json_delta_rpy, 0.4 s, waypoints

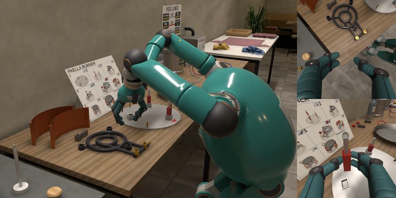R 521 -153 152, 40 -77 -50, -89 -46 -1, 13, tips 0 -15 144, 12 16 146, -12 16 146. L 386 359 235, 19 -30 -94, -84 -55 0, 34, tips 0 26 146, 12 -25 146, -12 -25 147. Base. Camera 116 1253 650, 20 -92 -34, -97 -22 1

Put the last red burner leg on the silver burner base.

{"right": {"position": {"x": -7.1, "y": 38.1, "z": -42.9}, "rotation": {"roll": -9.1, "pitch": -4.4, "yaw": 15.9}, "grip": 0.00, "thumb": {"thumb_x": 0.0, "thumb_y": 28.8, "thumb_z": -16.0}, "index": {"index_x": 0.0, "index_y": -24.9, "index_z": -11.9}, "middle": {"middle_x": 0.0, "middle_y": -23.8, "middle_z": -10.9}}, "left": {"position": {"x": -0.1, "y": 0.1, "z": 0.2}, "rotation": {"roll": -0.1, "pitch": 0.0, "yaw": 0.0}, "thumb": {"thumb_x": 0.0, "thumb_y": 0.1, "thumb_z": 0.0}, "index": {"index_x": 0.0, "index_y": -0.1, "index_z": -0.1}, "middle": {"middle_x": 0.0, "middle_y": -0.1, "middle_z": 0.1}}}
